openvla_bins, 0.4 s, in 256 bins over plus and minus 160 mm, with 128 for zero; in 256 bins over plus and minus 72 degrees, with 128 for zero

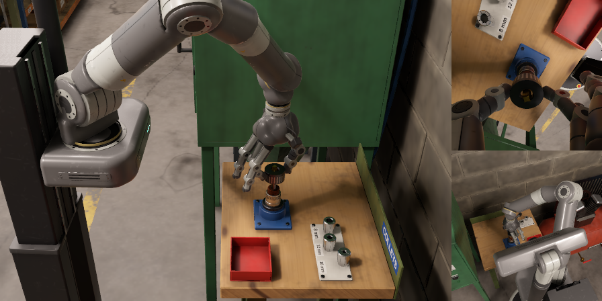R 128 50 1466, 1 83 56, -92 23 -32, 47, tips 0 -36 176, 30 94 176, 0 34 178, -30 94 176. Camera 1028, 0 -83 -56

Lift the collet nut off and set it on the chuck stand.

156 84 127 128 159 150 54 128 128 128 128 128 128 128 128 128 128 128 128
